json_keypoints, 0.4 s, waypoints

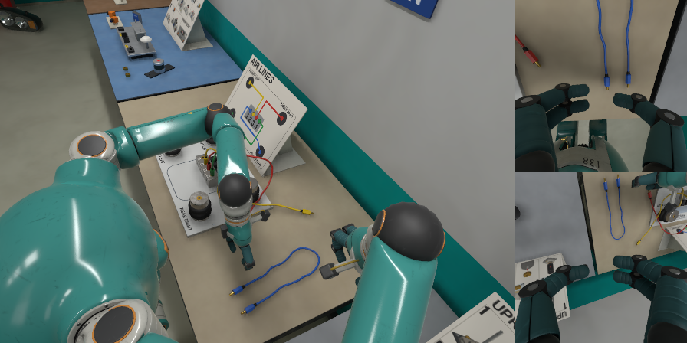R 466 -284 1141, 18 29 -94, 1 96 30, 30, tips 0 -24 130, 12 23 131, -12 23 131. L 357 -53 903, 5 -10 -99, 2 -99 10, 30, tips 0 24 130, 12 -23 130, -12 -23 130. Base. Camera 162 -477 1668, 33 63 -70, 91 -41 6
{"right": {"points": [445.2, -318.6, 1254.0, 466.0, -307.8, 1133.7, 466.7, -260.2, 1148.5], "thumb": [0.0, -24.2, 129.8], "index": [11.5, 22.8, 130.9], "middle": [-11.5, 22.8, 130.9]}, "left": {"points": [351.5, -41.0, 1022.6, 357.6, -78.0, 905.9, 356.6, -28.0, 900.8], "thumb": [0.0, 24.4, 129.8], "index": [11.5, -22.9, 130.3], "middle": [-11.5, -23.0, 130.5]}, "base": [0.0, 0.0, 0.000]}

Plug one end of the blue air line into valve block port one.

{"right": {"points": [445.0, -318.4, 1254.1, 465.8, -307.3, 1133.9, 466.5, -259.9, 1148.6], "thumb": [0.0, -23.9, 129.7], "index": [11.5, 23.2, 131.0], "middle": [-11.5, 23.2, 131.0]}, "left": {"points": [335.7, -82.5, 955.3, 339.0, -107.9, 835.5, 332.1, -58.6, 835.2], "index": [11.5, -23.7, 130.4], "middle": [-11.5, -23.2, 130.4]}}
